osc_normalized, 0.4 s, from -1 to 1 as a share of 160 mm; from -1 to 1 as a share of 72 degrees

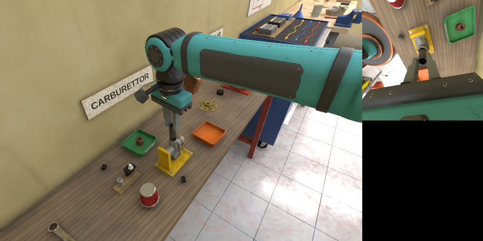R 519 333 169, 0 0 -100, 82 57 0, 21. Camera 72 421 563, 74 -19 -64, -26 -97 -1

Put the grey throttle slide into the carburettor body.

[-0.006, 0.004, -0.056, -0.007, -0.001, 0.000, 0.73]
